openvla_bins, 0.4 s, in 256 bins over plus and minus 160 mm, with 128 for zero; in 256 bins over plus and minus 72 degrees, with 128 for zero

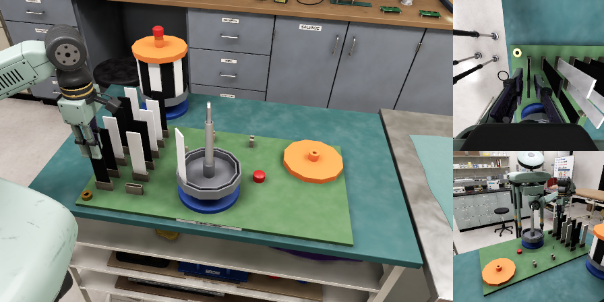R -311 -9 824, -3 76 65, 15 -64 75, 21. Base. Camera 693, 3 -76 -65

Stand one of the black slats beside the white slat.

128 128 128 128 128 128 0 128 128 128
